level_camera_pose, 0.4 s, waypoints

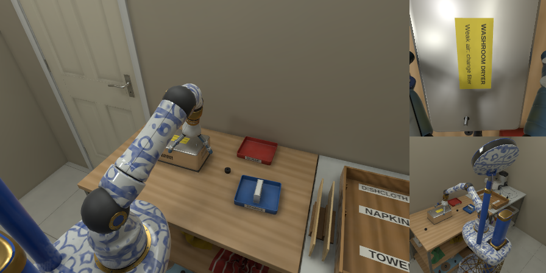R -112 751 932, -17 98 10, 81 8 59, 142, tips 0 -109 127, 95 55 129, -94 54 130. Base. Camera 828, -3 60 80, 100 5 0
R472688483483598510581508559142t500500500i500500500m500500500 B500500500

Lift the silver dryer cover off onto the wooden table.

R472689483483598511581508558142m498501499
